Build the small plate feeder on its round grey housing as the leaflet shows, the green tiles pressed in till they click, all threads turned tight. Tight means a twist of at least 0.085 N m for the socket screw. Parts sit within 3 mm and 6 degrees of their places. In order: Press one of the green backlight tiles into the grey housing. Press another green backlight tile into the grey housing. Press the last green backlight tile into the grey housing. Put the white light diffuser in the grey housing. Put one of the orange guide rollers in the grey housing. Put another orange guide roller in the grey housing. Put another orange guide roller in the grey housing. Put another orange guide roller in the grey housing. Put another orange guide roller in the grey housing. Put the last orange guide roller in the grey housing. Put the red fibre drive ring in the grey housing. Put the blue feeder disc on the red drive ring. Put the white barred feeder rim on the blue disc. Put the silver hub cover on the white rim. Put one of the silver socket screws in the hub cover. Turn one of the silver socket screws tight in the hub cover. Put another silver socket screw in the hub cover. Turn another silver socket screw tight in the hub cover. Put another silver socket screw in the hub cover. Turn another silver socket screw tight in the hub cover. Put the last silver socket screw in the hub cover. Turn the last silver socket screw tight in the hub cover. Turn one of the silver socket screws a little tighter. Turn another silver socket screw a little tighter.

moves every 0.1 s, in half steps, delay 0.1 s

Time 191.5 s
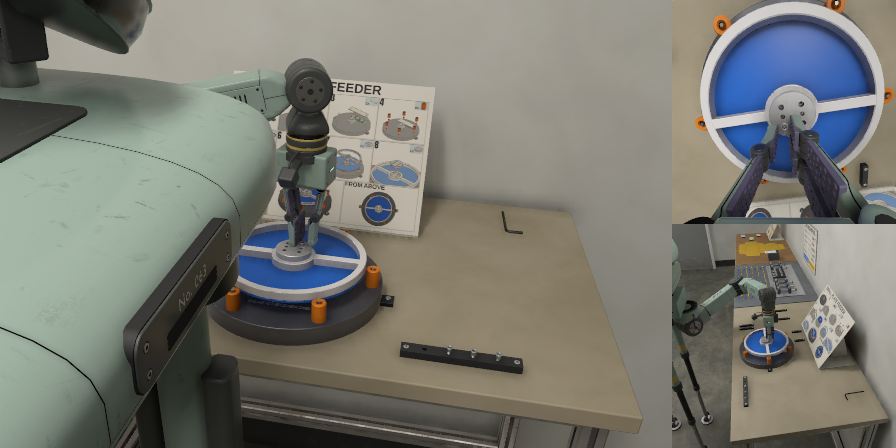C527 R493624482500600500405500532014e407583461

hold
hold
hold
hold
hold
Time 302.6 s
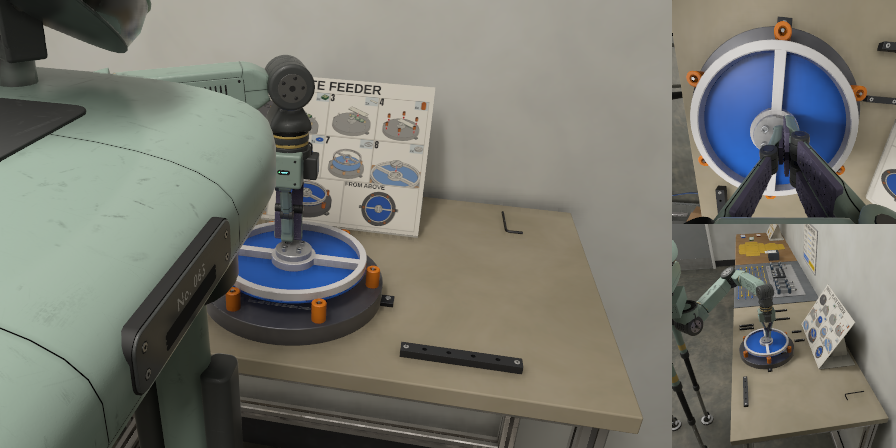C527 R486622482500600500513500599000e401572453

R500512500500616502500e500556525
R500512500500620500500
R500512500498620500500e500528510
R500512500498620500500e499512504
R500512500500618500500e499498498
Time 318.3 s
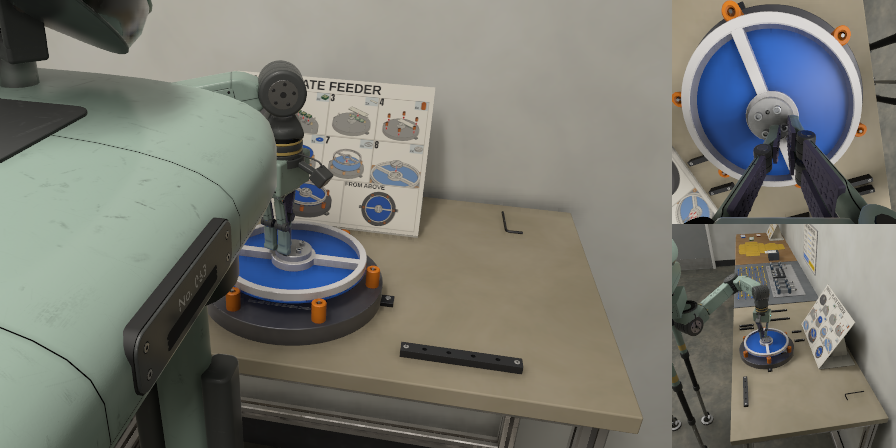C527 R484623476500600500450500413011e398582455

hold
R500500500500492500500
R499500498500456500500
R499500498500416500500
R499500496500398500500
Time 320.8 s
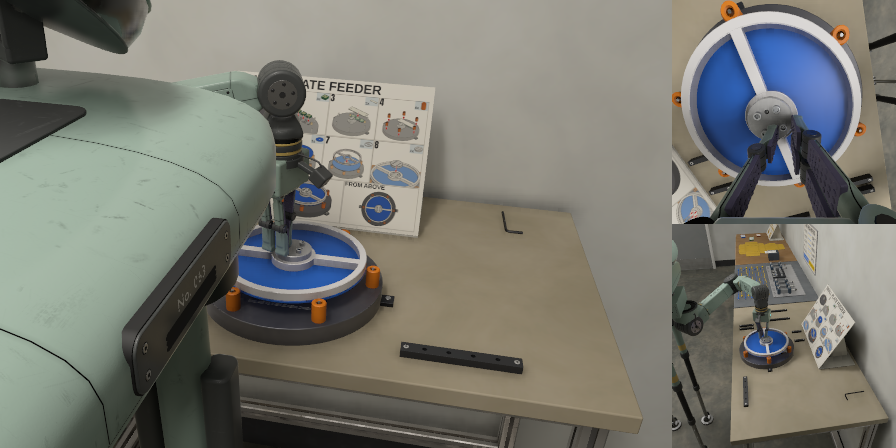C527 R483623476500600500450500413017e398583455

R500492500
R502484500500496500500
R505488503500478500500
R511496507500456500500
R516500510500434500500
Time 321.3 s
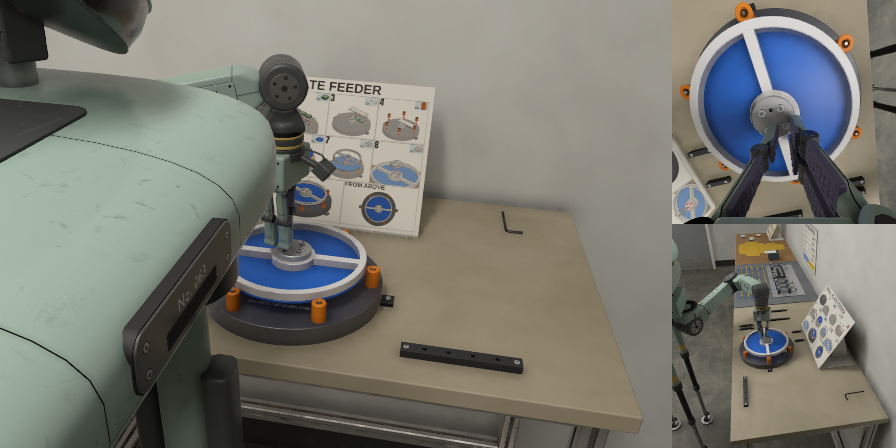C527 R484621477500600500461500408014e399581455

R520498511500416500500
R520498511500408500500
R520498511500408500500e518486504
R522498513500406498500e520498511
R522500513500410498500e519508515
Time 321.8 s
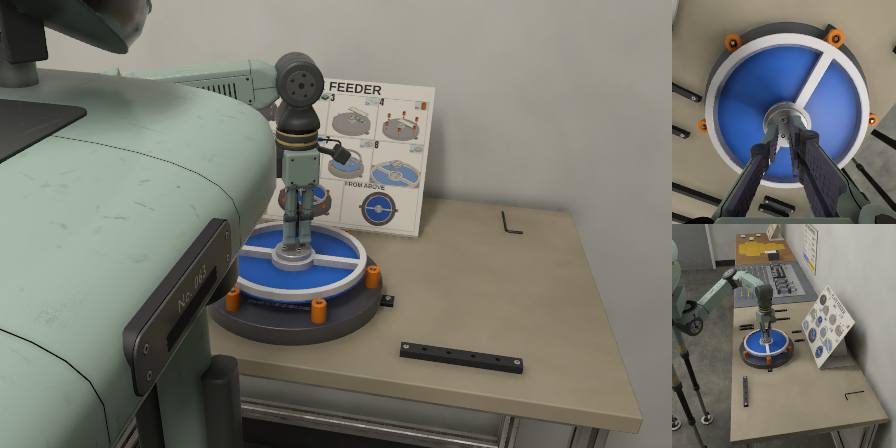C527 R490621480500600500539500408014e403573455

R516500510500424500500e517498508
R513500507500444500500e512488501
R507498504502470500500
hold
hold
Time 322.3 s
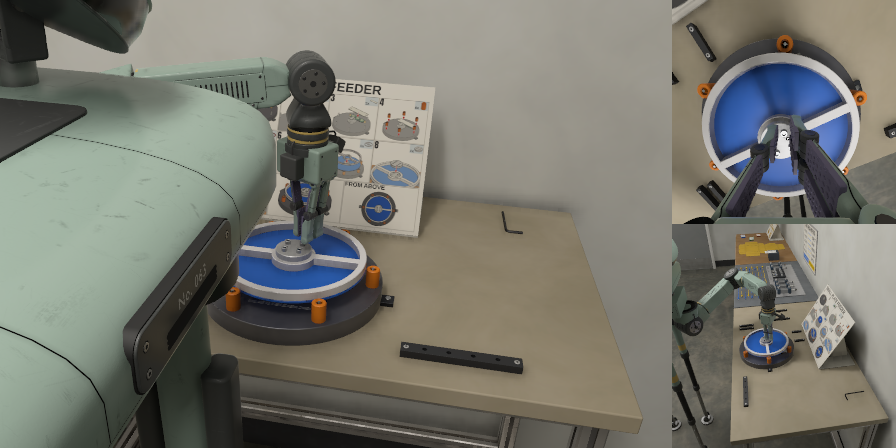C527 R493621482500600500580500440014e407571456

hold
R500504500
R500508500
R500512500
R500512500
R500508500
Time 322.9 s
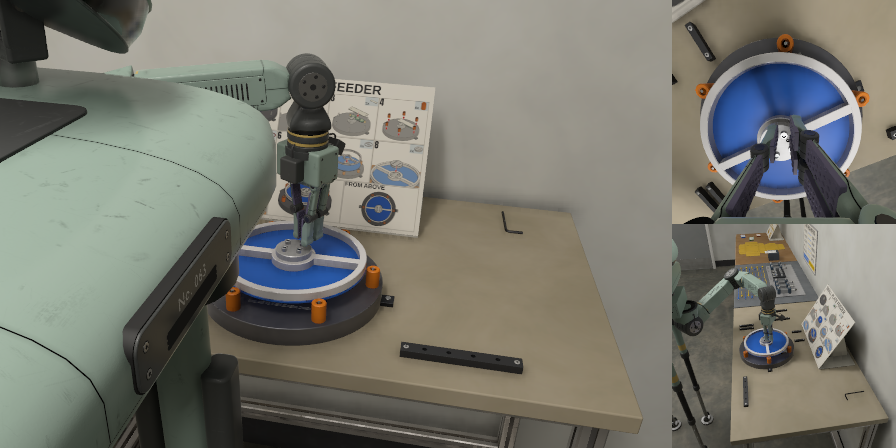C527 R493622482500600500580500440014e407572456

R500506500
hold
R500500498500494500500
R500500500500470500500e500518508
R498500501500446500500
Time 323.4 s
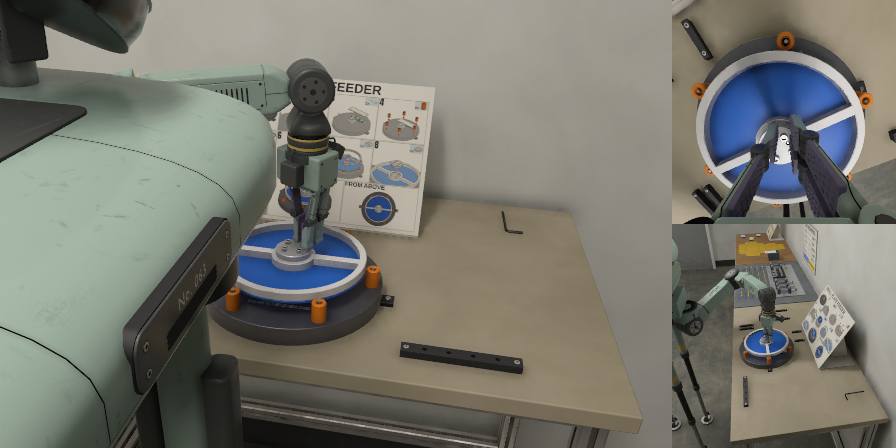C527 R493624482500600500581500441014e407572456

R497500503500434500500e497494495
R496498501500430500500e495498497
R496500501500430500500e496506501
R494502501500436500500
R496500499500460500500
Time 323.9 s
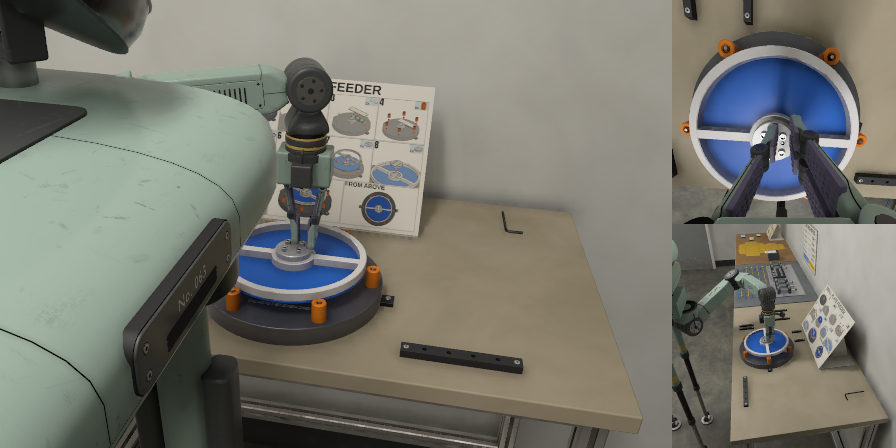C527 R492623482500600500600500497014e406574457

R498500500500486500486
R500500500
hold
R500500500500500500500
hold
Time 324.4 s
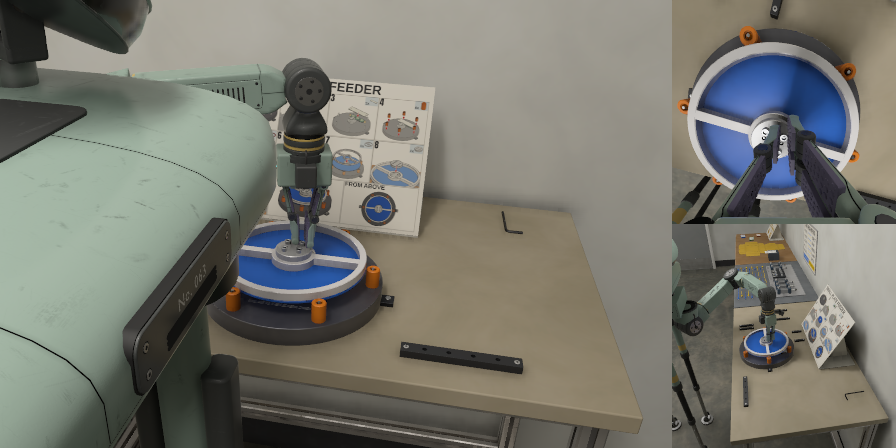C527 R492624482500600500599500514009e406572456

hold
R502500500500508500500
R504500499500544500500
R506500499500582500500e504538519
R507500497500600500500
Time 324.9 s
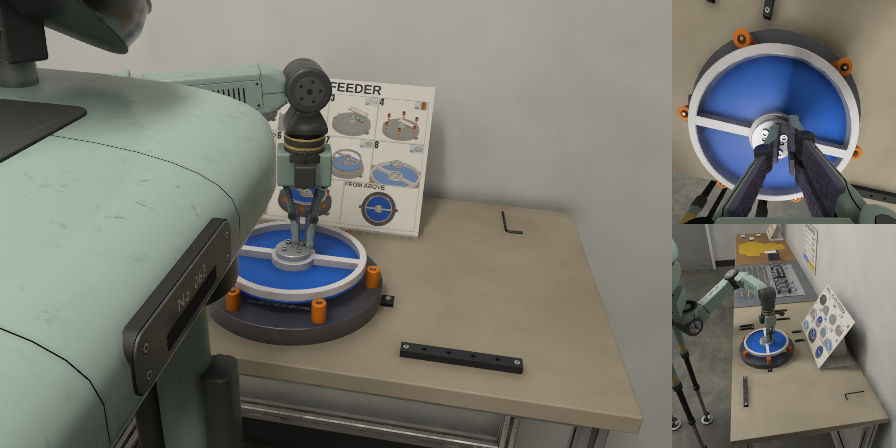C527 R492624482499600500600501492008e407576458

R505500497498598500500
R502500499499562498500
R502500500500520498510
R502500500500504500505
R502500499500496500500
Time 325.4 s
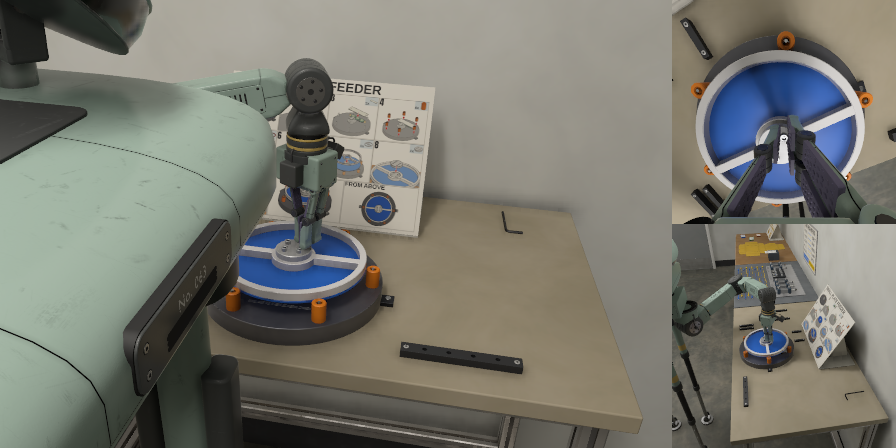C527 R493624482500600500580500440009e407581460

R498500500500470500500
R496500501500444500500
R498500501500434500500
R498500501500430500500
R496500501500430500500
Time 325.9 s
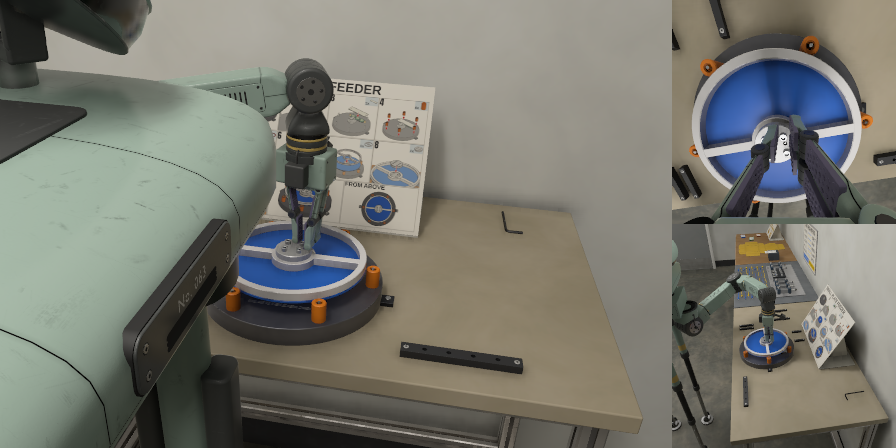C527 R493624482500600500596500470013e407577459

R494500501500438500487
R496498501500460500500e496490493
hold
R500500500500498500500
hold
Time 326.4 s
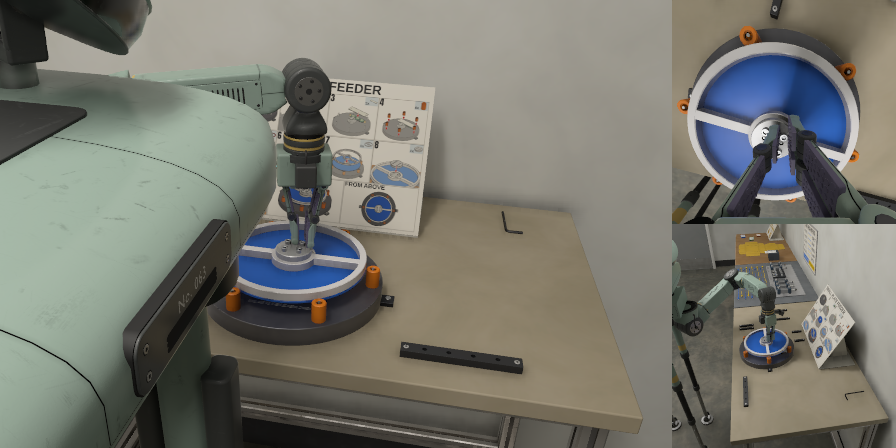C527 R492624482500600500599500514009e406573456

hold
R502500500500508500500
R504500499500544500500
R506500499500584500500
R506500499500600500500
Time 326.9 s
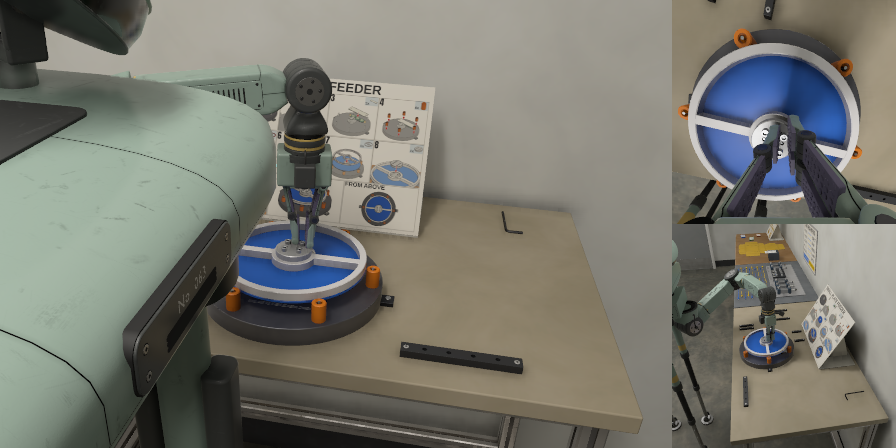C527 R492624482499600500600501501009e406574457

R507500497500598498500
R502500499500560498500
hold
R500500500498504500500
hold
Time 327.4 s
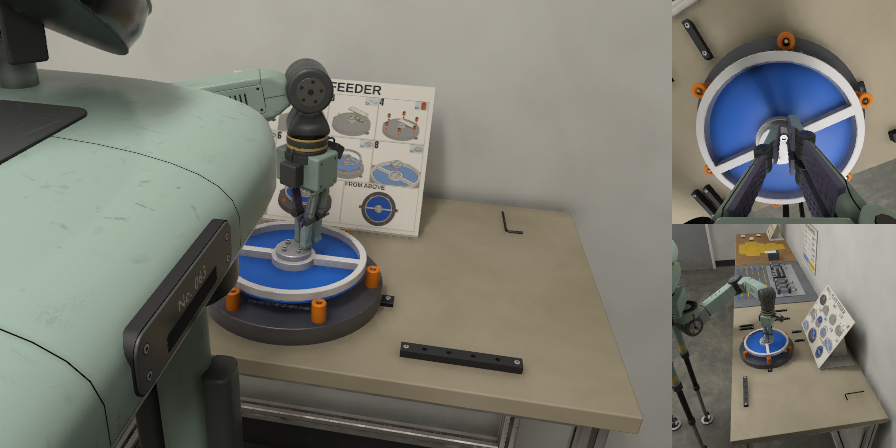C527 R493624482500600501580500441008e407581460

hold
R500500500500500500510
R500500500500500500506
hold
hold
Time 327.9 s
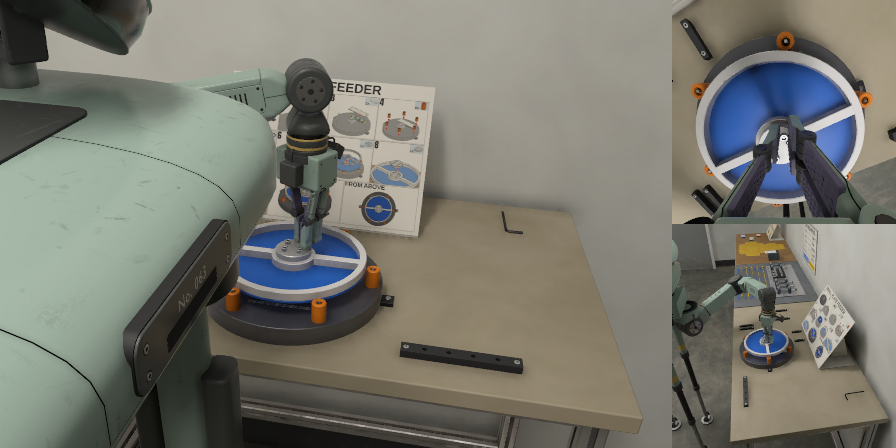C527 R493623482500600500580500440013e407581460

R500498500
R500492500
R500484498500496500500
R498488489500472500500
R494494480500442500500
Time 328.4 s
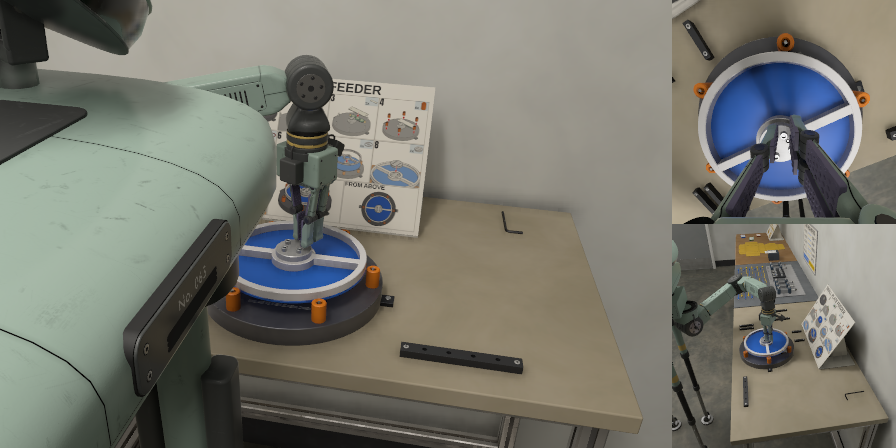C527 R493622482500600500581500441014e407580460

R492498473500418500500e486470480
R493498468500404500500
R495498470500410500500e490476483
R496498474500428500500e493498494
R497504487498458500500e496508501
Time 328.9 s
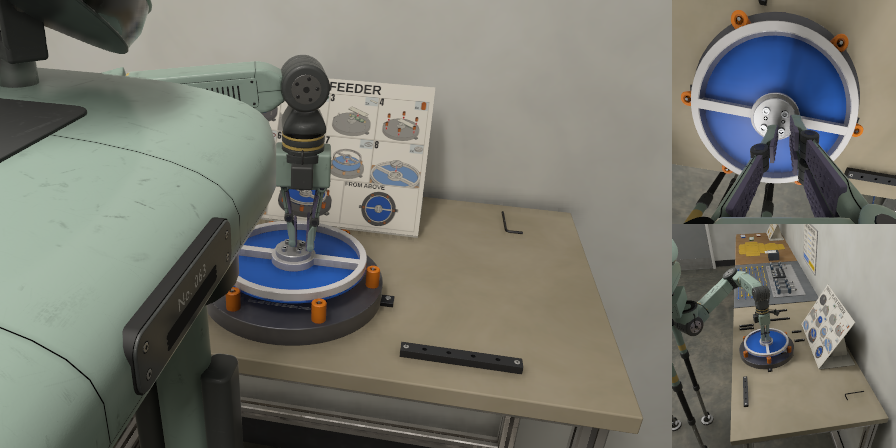C527 R492621474500600501599500516014e404572455

R499508496
R500510500
R500510500
R500508500
R500506500
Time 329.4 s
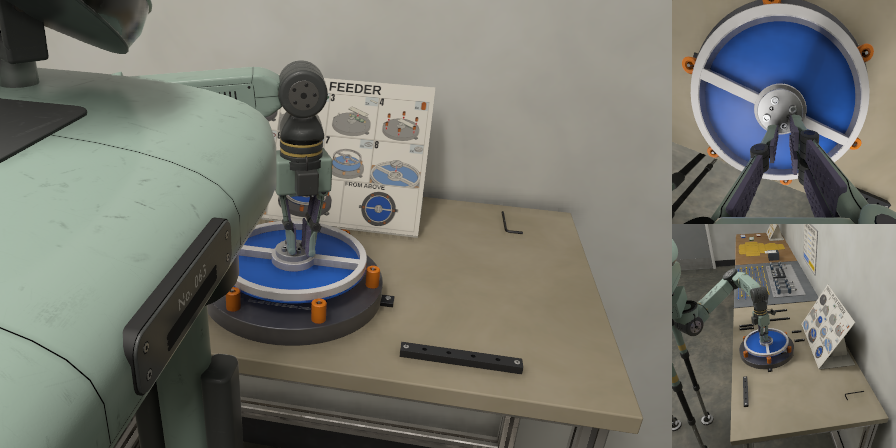C527 R491623473500600500596500528014e403574455

hold
R500502500500500500486
hold
hold
hold
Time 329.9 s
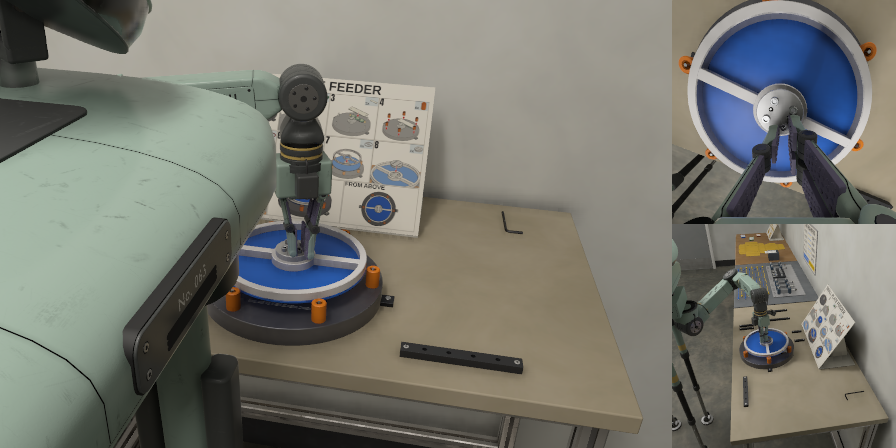C527 R491624473500600500596500528009e403574455

hold
hold
hold
hold
R498498501500544500500
